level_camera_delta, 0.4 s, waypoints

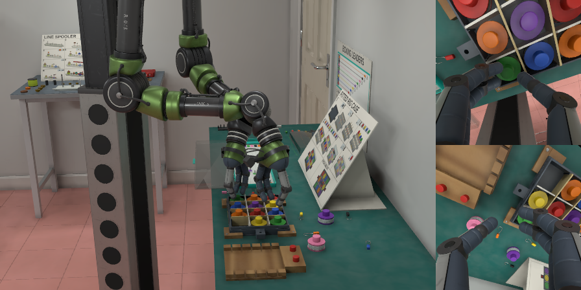R 127 599 1353, 0 100 0, -55 0 83, 28, tips 0 -23 145, 12 22 146, -12 22 146. L 38 666 1561, 2 100 3, -48 4 -88, 21, tips 0 21 145, 12 -16 147, -12 -18 146. Base. Camera 721, -1 32 95, 100 3 0

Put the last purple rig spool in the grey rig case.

R511504507500502500501t500500500i500500500m500500500 L506492507500496500504t500502500i500494500m500495500 B500500500
